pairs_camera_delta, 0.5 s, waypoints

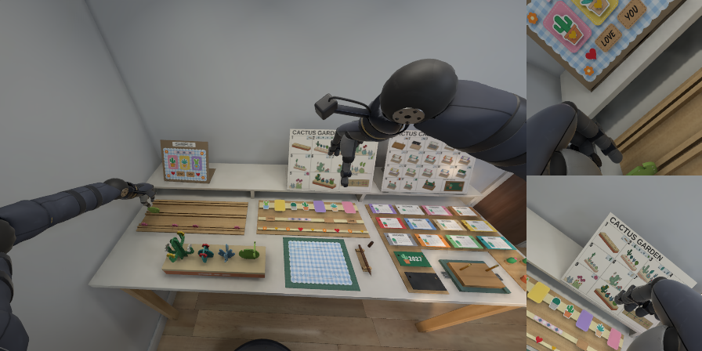R 184 -26 428, 0 75 66, 8 -66 75, 96, tips 15 -12 123, 21 106 124, 4 106 125, -13 107 122, -28 104 102. L -514 122 799, -16 74 66, -2 66 -75, 5, tips 15 -32 124, 16 -62 126, 6 -44 74, -10 -40 66, -21 -40 59. Base. Head 5 41. Camera 730, 0 -75 -66

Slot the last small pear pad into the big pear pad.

R: position x=+0 y=+0 z=+0 | L: position x=-24 y=+15 z=+29 rotation rx=-0.1 ry=-1.6 rz=-0.3 grip=-1 thumb thumb_x=+0 thumb_y=+0 thumb_z=+0 index index_x=-1 index_y=-1 index_z=+0 middle middle_x=+0 middle_y=+0 middle_z=+0 ring ring_x=+0 ring_y=+0 ring_z=-1 little little_x=+0 little_y=+0 little_z=-1 | base forward=+0 left=+0 turn_left=+0.0 | head pan=+0.1 tilt=+0.1
